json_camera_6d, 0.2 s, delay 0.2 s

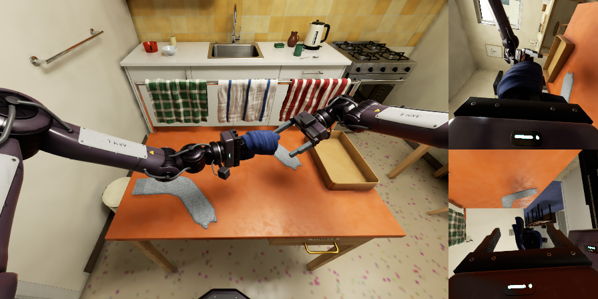R 204 -24 599, -83 53 16, 31 68 -66, 100. L 109 -21 540, 95 -22 22, 2 74 67, 13. Base. Head 0 46. Camera 1504, 0 -69 -72
{"right": {"position": [0.204, -0.024, 0.599], "rotation": [0.460, 0.505, 0.731, 0.307, 0.682, -0.664], "gripper": 0.100}, "left": {"position": [0.109, -0.021, 0.540], "rotation": [0.311, 0.638, -0.705, 0.017, 0.738, 0.675], "gripper": 0.013}, "base": [0.000, 0.000, 0.000], "head": [0.000, 0.800]}

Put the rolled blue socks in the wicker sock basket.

{"right": {"position": [0.203, -0.040, 0.581], "rotation": [0.603, 0.394, 0.694, 0.308, 0.687, -0.658], "gripper": 0.105}, "left": {"position": [0.109, -0.021, 0.540], "rotation": [0.311, 0.638, -0.705, 0.017, 0.738, 0.675], "gripper": 0.013}, "base": [0.000, 0.000, -0.001], "head": [0.000, 0.800]}
